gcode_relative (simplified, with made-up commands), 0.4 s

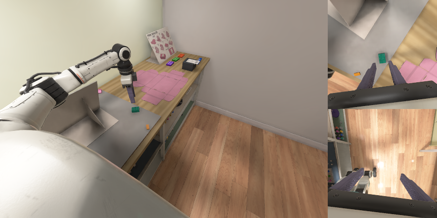R 330 -361 307, 0 0 -100, -16 -99 0, 128. L 501 459 117, 0 0 -100, 78 63 0, 44. Base. Head 30 46. Camera 140 40 563, 60 35 -72, 50 -87 0

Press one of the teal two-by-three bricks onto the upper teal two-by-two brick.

T2 G91 G1 X-0.1 Y0.2 Z-52.6
